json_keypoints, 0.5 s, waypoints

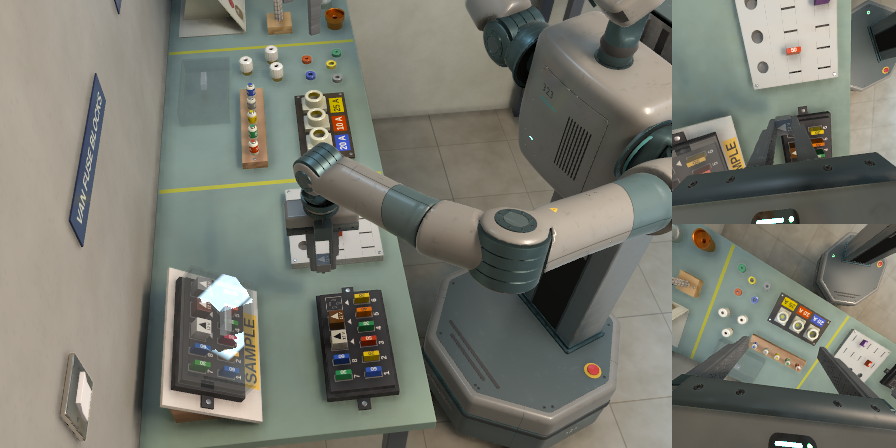R 437 -540 300, 0 0 -100, 0 100 0, 128. L 639 -31 105, 0 0 -100, -94 35 0, 27. Camera 968 679 1174, -29 -57 -77, -89 46 -1
{"right": {"points": [437.3, -540.1, 419.5, 437.0, -613.8, 299.3, 436.9, -465.8, 299.7]}, "left": {"points": [639.3, -31.0, 225.2, 617.5, -22.9, 105.2, 661.2, -39.5, 105.2]}}

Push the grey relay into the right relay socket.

{"right": {"points": [436.9, -540.2, 419.4, 436.8, -614.1, 299.3, 436.7, -466.1, 299.5]}, "left": {"points": [642.8, 21.3, 188.9, 625.2, 28.2, 69.0, 659.7, 15.2, 68.9]}}
